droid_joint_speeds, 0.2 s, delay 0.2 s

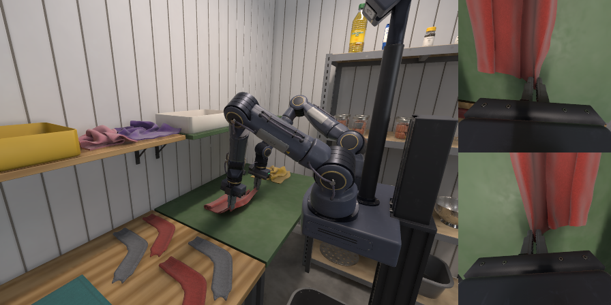R joints 8 58 21 101 -72 41 -24, 489 -114 70, 13 0 -99, 99 0 13, 6. L joints 8 55 16 102 -67 37 -30, 488 140 69, 12 0 -99, -99 0 -12, 6. Torso joints 591. Base. Camera -37 904 585, 56 -79 -27, -82 -58 1

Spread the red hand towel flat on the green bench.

[0.06, -0.56, 0.33, 0.39, 0.29, 0.22, -0.04, 1.00, 0.00, -0.60, 0.24, 0.38, 0.33, 0.21, -0.10, 0.93, 0.001, 0.000, 0.000, 0.00]
